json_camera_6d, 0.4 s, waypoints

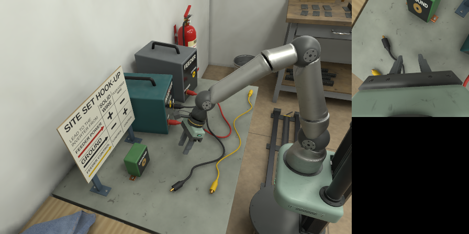R 32 124 992, -34 82 46, -33 -57 76, 42. Base. Camera 857, -7 -74 -67
{"arm": {"position": [0.032, 0.124, 0.992], "rotation": [-0.881, -0.106, -0.460, -0.327, -0.566, 0.757], "gripper": 0.042}, "base": [0.000, 0.000, 0.000]}

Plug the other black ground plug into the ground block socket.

{"arm": {"position": [0.026, 0.205, 0.933], "rotation": [-0.766, 0.044, -0.641, -0.565, -0.524, 0.638], "gripper": 0.042}, "base": [0.000, -0.001, 0.000]}
